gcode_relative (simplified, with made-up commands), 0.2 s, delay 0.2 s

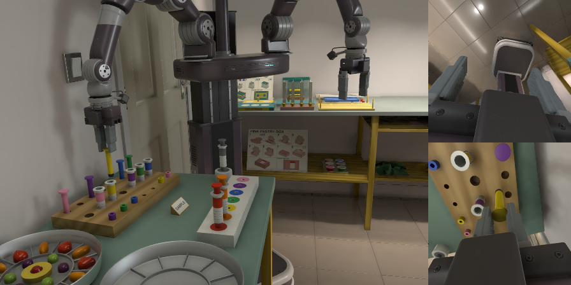R 205 -592 162, -1 0 -100, -79 -61 1, 23. L 436 203 251, 0 0 -100, 0 -100 0, 94. Base. Camera 1252 -848 450, -83 49 -27, 52 85 -5

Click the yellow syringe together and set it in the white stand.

T1 G91 G1 X29.5 Y-8.5 Z11.1 A0.0 B0.0 C0.0 S16.4
